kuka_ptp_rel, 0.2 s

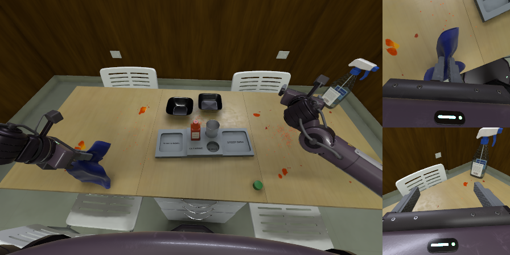R joints 25 63 -42 113 24 -66 60, 618 -390 222, 83 -47 -29, -50 -87 0, 110. L joints 94 111 -92 137 -68 0 90, 356 354 156, 38 -19 -91, -44 -90 0, 8. Torso joints 658. Base. Camera 128 4 613, 62 3 -79, 4 -100 0

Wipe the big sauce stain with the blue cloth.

R: PTP_REL {A1 -0.02, A2 0.06, A3 -0.01, A4 0.08, A5 0.06, A6 -0.03, A7 0.00}
L: PTP_REL {A1 -1.57, A2 0.30, A3 -2.26, A4 -0.69, A5 3.01, A6 -1.70, A7 -1.90}
L: GRIP(4.5)
